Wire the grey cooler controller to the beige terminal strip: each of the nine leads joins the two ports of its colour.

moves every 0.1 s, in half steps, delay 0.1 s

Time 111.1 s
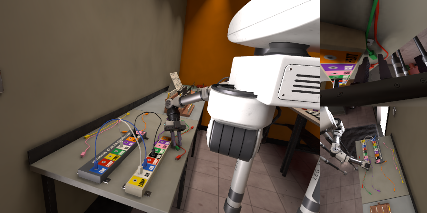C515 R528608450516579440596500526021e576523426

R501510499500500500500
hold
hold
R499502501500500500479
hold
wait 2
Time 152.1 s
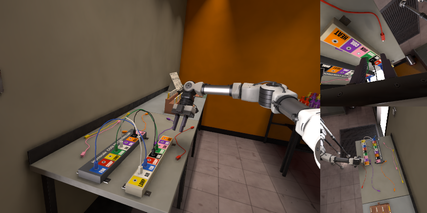C515 R525584443471583452575488435032e610525416

R524544438481496535500
R519548445482496534500
R506548461487498524500
R498546474491500514500e517546492
R495530489496500507500
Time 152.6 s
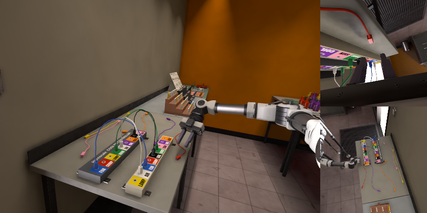C515 R529596430453566441578499437032e629542412

hold
hold
R500500500
hold
R497512500
R496528499
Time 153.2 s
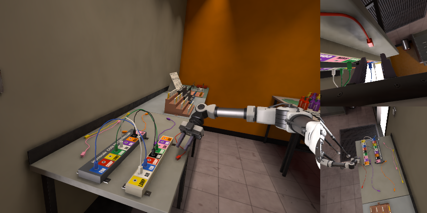C515 R529599429452564440578500437032e629546412

R493540496
R492542494501500499500
R493536493
R493528493
R496520496e497504500
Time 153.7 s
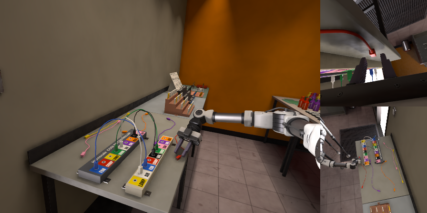C515 R527607428452564440578500437032e628550412

R497512497
hold
R500502500
R500502500500500500468
hold
hold
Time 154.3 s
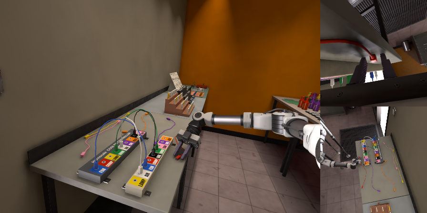C515 R526610427452565440578500437032e627551412

hold
hold
hold
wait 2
R499480501500500500507
R497456503501500501500
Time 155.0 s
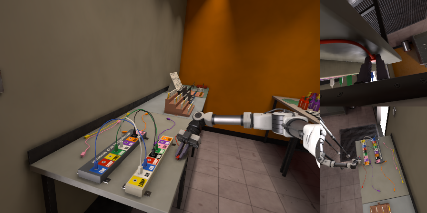C515 R527610427452565440578500437012e627551412

R493430507510496507500
R487420512518490513500e508460500
R480418517527486519500e503456503
R476420521528484520500e496458504
R473420524531484520500
